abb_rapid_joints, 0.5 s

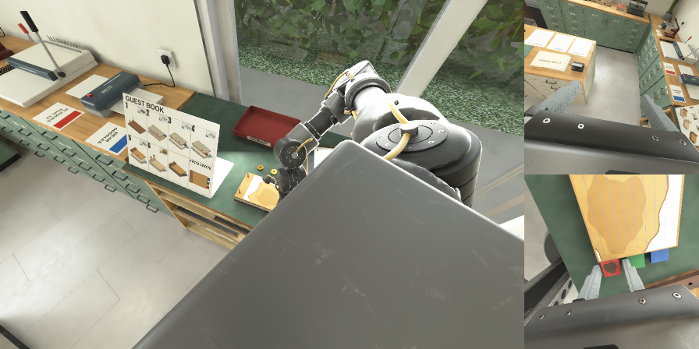R joints 59 58 -112 124 -54 -39 -56, 266 -348 36, 0 0 -100, 37 -93 0, 39. L joints 40 120 -5 130 -66 -1 -35, 398 563 626, 79 26 -56, 31 -95 0, 110. Torso joints 931. Base. Head -46 56. Camera 99 -51 755, 39 -40 -83, -72 -69 0
T_ROB_R: MoveAbsJ [58.7,58.2,-112.3,123.9,-53.8,-39.4,-56.0], vmax, fine, tool0;
T_ROB_R: g_MoveTo 38.5;
T_ROB_L: MoveAbsJ [40.3,120.1,-5.3,129.8,-65.9,-1.1,-35.5], vmax, fine, tool0;
T_ROB_L: g_MoveTo 110.0;
Set_torso [930.8];
Set_base [0.0,0.0,0.0];
Set_head [-46.2,56.0];

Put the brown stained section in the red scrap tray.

T_ROB_R: MoveAbsJ [59.8,58.5,-112.3,125.5,-55.6,-39.3,-54.2], vmax, fine, tool0;
T_ROB_R: g_MoveTo 0.4;
T_ROB_L: MoveAbsJ [40.4,120.1,-5.4,129.8,-65.9,-1.0,-35.6], vmax, fine, tool0;
Set_base [0.1,0.0,0.0];
Set_head [-46.1,55.9];
